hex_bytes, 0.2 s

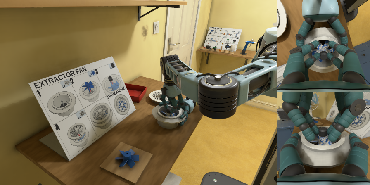R 164 477 735, -81 11 -58, -59 -1 81, 112, tips 20 -68 130, 19 71 129, -19 70 130, -19 -70 129. L 168 441 734, 17 98 10, 53 0 -85, 23, tips 18 19 131, 19 -20 131, -19 -17 130, -19 17 131. Base. Camera 520, 1 45 89, 100 -2 0

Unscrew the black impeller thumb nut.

8008008008008008000008008008008008008008008008008008008007FE7E47FE8457F56B2CB9800800800800800800800800800800800800800800800
